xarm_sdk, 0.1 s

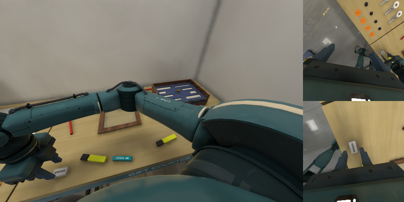R 390 129 52, 1 0 -100, 90 -44 0, 38. L 425 445 287, 0 0 -100, 22 -98 0, 110. Base. Head -38 39. Camera 96 -53 435, 61 -48 -64, -62 -78 0
right.set_servo_cartesian([390.1, 129.2, 52.4, 179.7, -0.2, 64.0])
right.set_gripper_position(293)
left.set_servo_cartesian([424.6, 445.3, 286.7, -179.9, 0.2, 12.5])
left.set_gripper_position(850)
base.move(0.0, 0.0, 0.0)
head.move(-38.3, 39.5)

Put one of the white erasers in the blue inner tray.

right.set_servo_cartesian([390.2, 129.2, 42.4, 179.7, -0.3, 64.0])
left.set_servo_cartesian([424.6, 445.5, 286.5, -179.9, 0.2, 12.4])
base.move(0.1, 0.1, 0.0)
head.move(-38.4, 39.5)
